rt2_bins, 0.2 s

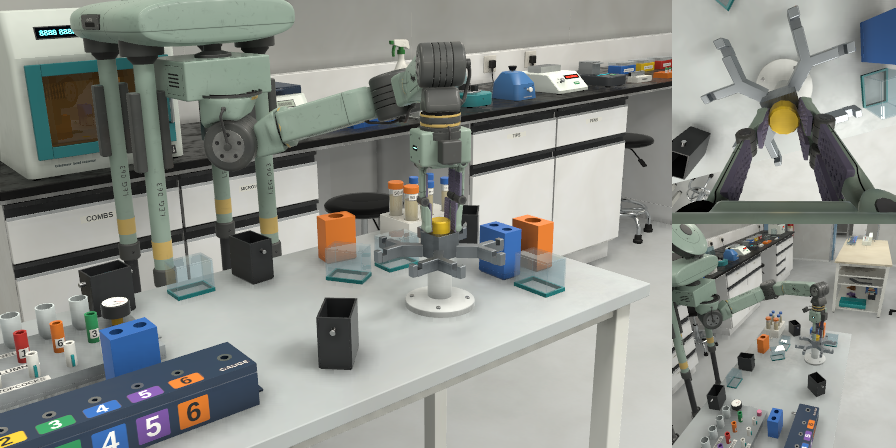R 792 69 949, 0 0 -100, 33 94 0, 32. Base. Camera 1659 -730 1302, -79 54 -29, 58 82 -4

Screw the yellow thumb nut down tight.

0 128 128 129 128 128 128 253 128 128 128
